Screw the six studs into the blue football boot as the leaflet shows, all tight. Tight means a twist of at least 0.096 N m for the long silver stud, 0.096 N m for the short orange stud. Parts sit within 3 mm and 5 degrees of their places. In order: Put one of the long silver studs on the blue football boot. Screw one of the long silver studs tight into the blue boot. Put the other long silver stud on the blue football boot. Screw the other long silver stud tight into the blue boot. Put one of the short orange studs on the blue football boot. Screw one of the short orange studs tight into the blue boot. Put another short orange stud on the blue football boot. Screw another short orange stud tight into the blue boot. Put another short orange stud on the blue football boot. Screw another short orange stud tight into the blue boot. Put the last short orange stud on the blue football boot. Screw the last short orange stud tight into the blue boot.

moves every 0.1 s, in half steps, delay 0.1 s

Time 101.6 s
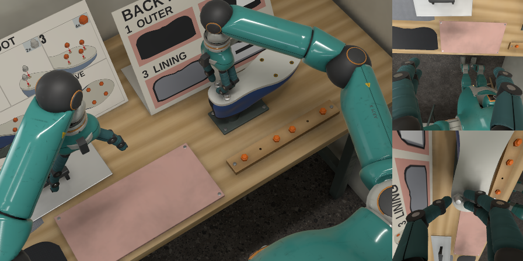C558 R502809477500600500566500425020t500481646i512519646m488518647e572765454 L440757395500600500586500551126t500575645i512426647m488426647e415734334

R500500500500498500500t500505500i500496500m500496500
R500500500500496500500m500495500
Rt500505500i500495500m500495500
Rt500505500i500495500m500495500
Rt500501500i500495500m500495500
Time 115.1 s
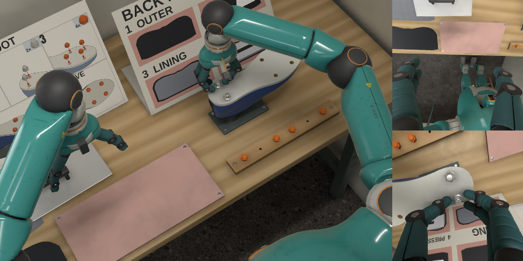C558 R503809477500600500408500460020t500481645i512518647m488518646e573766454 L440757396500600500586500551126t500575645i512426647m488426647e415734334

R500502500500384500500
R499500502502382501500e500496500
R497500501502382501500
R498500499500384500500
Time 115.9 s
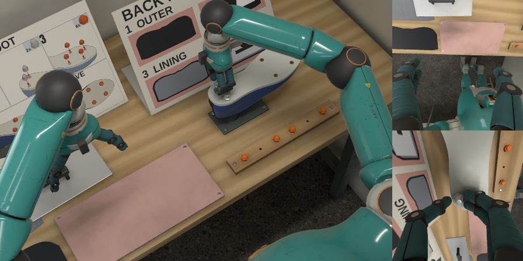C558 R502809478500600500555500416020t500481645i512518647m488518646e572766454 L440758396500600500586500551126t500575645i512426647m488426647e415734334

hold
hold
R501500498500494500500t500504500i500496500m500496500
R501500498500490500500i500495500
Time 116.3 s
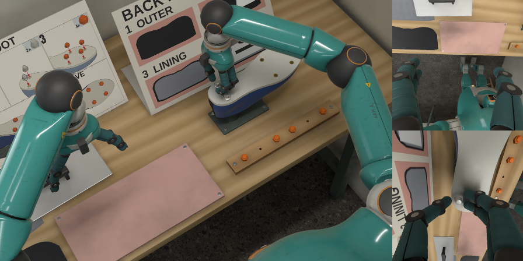C558 R503809478500600500563500423020t500481645i512518647m488518646e572766454 L440758395500600500586500551126t500575645i512426647m488426647e415734334

R500500500500492500500t500505500i500495500m500495500
R500500500500498500500t500505500i500495500m500495500
Rt500504500i500495500m500495500
R500500500500502500500t500499500i500495500m500495500
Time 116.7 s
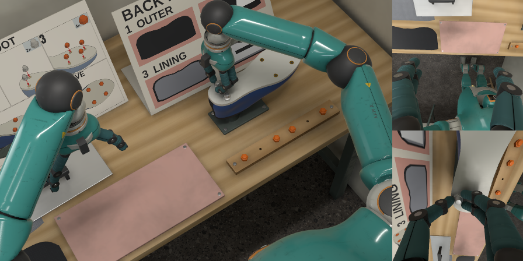C558 R503809477500600500567500426011t500485645i512513647m488514646e572766454 L440758396500600500586500551126t500575645i512426647m488426647e415734334

Rt500499500i500495500m500495500
R500500500500502500500i500500499m500494500
R500502500500504500500m500494500
R499502502500506500500t500504499i500496499m500497499
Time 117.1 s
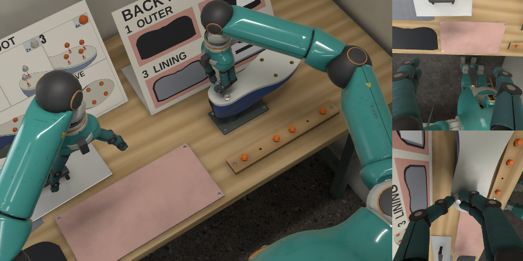C558 R503809477500600500566500425007t500485646i512509647m488510647e572766454 L440757395500600500586500551126t500575645i512426647m488426647e415734334

R499502502500510500500t500508497i500493498m500495497
R499500502500522500500t500511495i500490497m500492495
R500502500500560500500t500511495
R500502500500598500500t500507498i500494498m500495498
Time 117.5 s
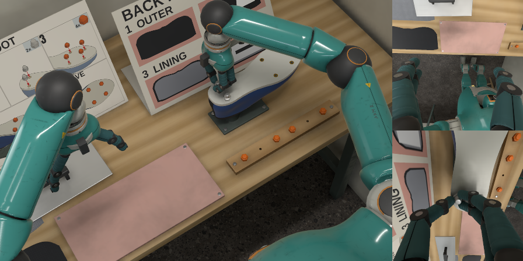C558 R503809477500600500559500419003t500487645i512508646m488508646e572766454 L440758395500600500586500551126t500575645i512426647m488426647e415734334

R500502500500614500500t500507497
R500502500498616499500t500508497i500493497m500494498e500496500
R500502500498616499500t500509496i500492496m500493497
R500502500500618500500t500510496i500491496
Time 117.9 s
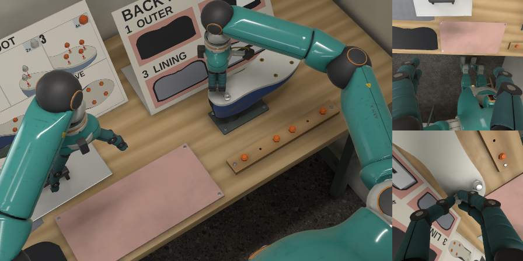C558 R503809477500600500495500400003t500488645i512507646m488508646e572766454 L440758395500600500586500551126t500575645i512426647m488426647e415734334

R500502500500618500500
R500502500500618500500e500496500
R500502500500618500500
R500500500500618500500
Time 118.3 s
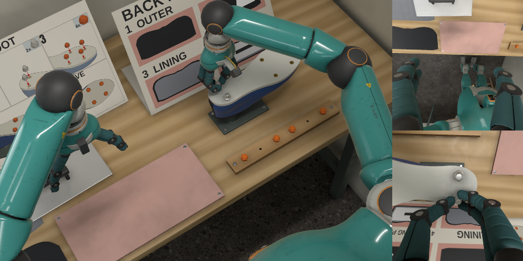C558 R503809477500600500419500441002t500488645i512507646m488508646e573766454 L440757395500600500586500551126t500575645i512426647m488426647e415734334

R500502500498618499500
R500502500498618499500e500498500
R500500500500618500500
R500500500500618500500
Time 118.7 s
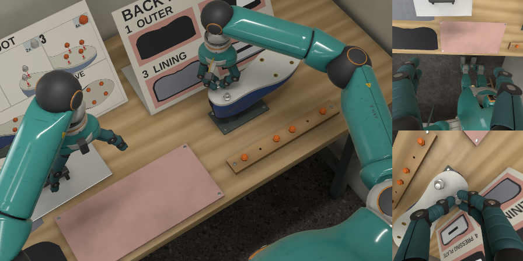C558 R503809477500600500406500535002t500488645i512507646m488508646e573766454 L440758395500600500586500551126t500575645i512426647m488426647e415734334

R500502500500618500500
R500502500500618500500e500496500
R500500500500618500500
R500500500500618500500
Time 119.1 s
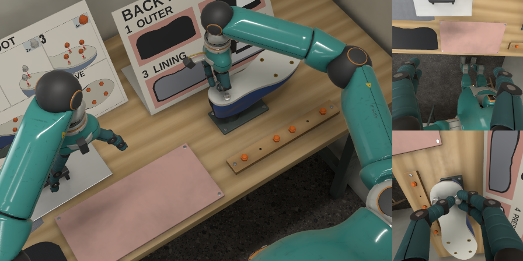C558 R503809477500600500468500595002t500488645i512507646m488508646e573766454 L440757395500600500586500551126t500575645i512426647m488426647e415734334

R500502500500618500500
R500500500498618499500e498496499
R499500502498618499500
R499500502500618500500
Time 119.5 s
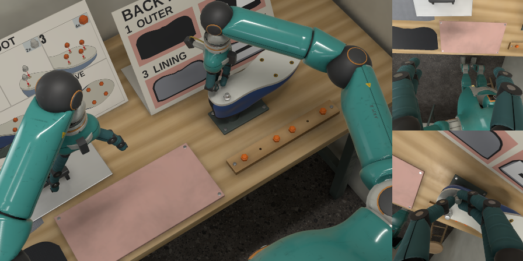C558 R502809477500600500553500585002t500488645i512507646m488508646e572765454 L440758396500600500586500551126t500575645i512426647m488426647e415734334

R500500500500618500500
R500500500500610500500e500496500
R500500500500568500500
R500500500500526500500
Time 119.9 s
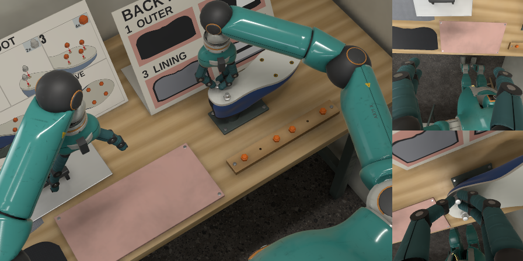C558 R502809477500600500597500525002t500488645i512507646m488507646e572765454 L440758396500600500586500551126t500575645i512426647m488426647e415734334

Rt500508497i500492497m500496499
Rt500507497i500494497m500497499
Rt500505498i500495498m500498499
R500502500500496500500t500502499i500498499m500499499
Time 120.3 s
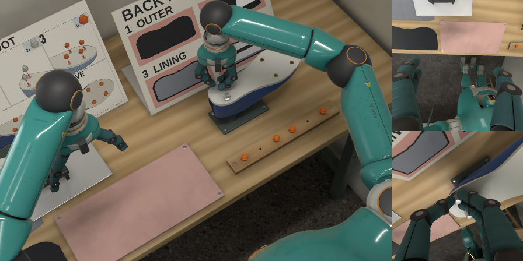C558 R502809477500600500600500504002t500488645i512507646m488508646e572765454 L440758396500600500586500551126t500575645i512426647m488426647e415734334

R500502500500494500500t500499500i500501500m500501500
R500502500500492500500t500498500i500502500m500502500
R500502500500482500500t500497500i500504500m500503500
R500502500500448500500t500496500i500505500m500505500
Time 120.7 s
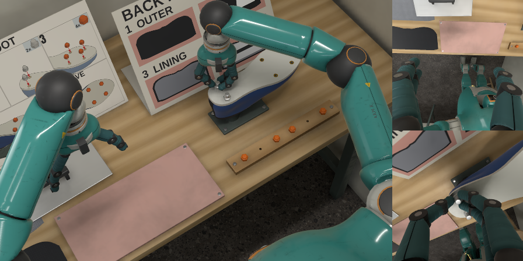C558 R502809477500600500600500508005t500486645i512508646m488509646e572765453 L440758395500600500586500551126t500575645i512426647m488426647e415734334

R500502500500414500500t500494500i500511500m500510500
R500500500500398500500t500497500i500511500m500510500
R501500498500394500500i500506500e504496499
R501500498499392502500i500501500m500502500
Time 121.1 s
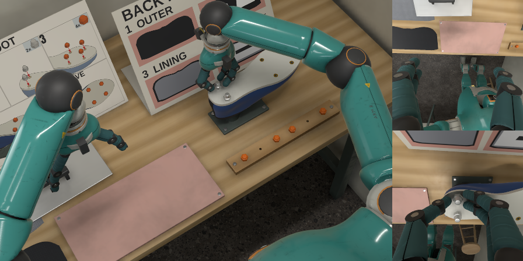C558 R502810477500600500581500559019t500481645i512517646m488517646e572766454 L440758396500600500586500551126t500575645i512426647m488426647e415734334

R502498501499394502500m500499500
R502500501500394500500
R500500500502394501500
R500500500502394501500e502496501
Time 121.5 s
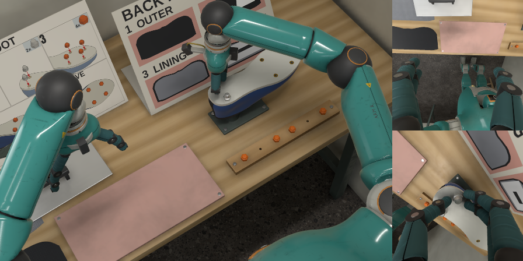C558 R503809477500600500504500600021t500481645i512518646m488519646e573766454 L440758396500600500586500551126t500575645i512426647m488426647e415734334

R502500501500394500500
R502500501500394500500
R500500500500394500500
R500500500500394500500e498496499
